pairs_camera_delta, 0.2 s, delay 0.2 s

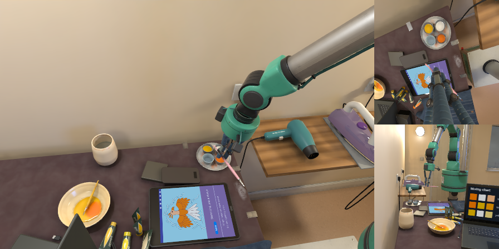R 121 99 882, -20 63 75, 83 -29 47, 11. Camera 880, 5 -70 -72

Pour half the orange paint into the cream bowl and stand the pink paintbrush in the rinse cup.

position x=-63 y=-34 z=-14 rotation rx=+7.1 ry=-14.1 rz=-7.2 grip=-11
